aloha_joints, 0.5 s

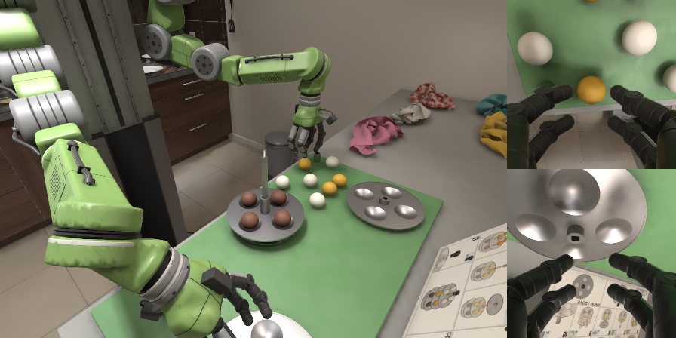R joints 9 18 42 33 53 -80 -122, 714 -177 104, 47 40 -79, -65 76 0, 35, tips 18 -25 147, 18 26 147, -18 25 146, -18 -25 147. L joints 21 -25 84 38 41 -120 103, 455 341 88, 0 0 -100, -11 -99 0, 37, tips 19 26 146, 18 -27 146, -18 -26 146, -18 26 146. Torso joints 818. Base. Camera 852 -306 503, -59 60 -55, 73 68 -3
[0.368, -0.440, 1.474, 0.663, 0.715, -2.096, 1.806, 0.29, 0.019, 0.026, 0.146, 0.018, -0.027, 0.146, -0.018, -0.026, 0.146, -0.018, 0.026, 0.146, 0.156, 0.306, 0.730, 0.568, 0.933, -1.404, -2.131, 0.28, 0.018, -0.025, 0.147, 0.018, 0.026, 0.147, -0.018, 0.025, 0.146, -0.018, -0.025, 0.147, 0.818, 0.000, 0.000, 0.000]

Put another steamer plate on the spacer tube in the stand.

[0.368, -0.440, 1.475, 0.663, 0.716, -2.097, 1.807, 0.29, 0.019, 0.025, 0.146, 0.018, -0.028, 0.146, -0.018, -0.026, 0.146, -0.018, 0.026, 0.146, 0.174, 0.423, 0.617, 0.502, 0.923, -1.340, -2.203, 0.28, 0.018, -0.026, 0.147, 0.018, 0.025, 0.146, -0.018, 0.025, 0.147, -0.018, -0.025, 0.147, 0.818, 0.000, 0.000, 0.000]
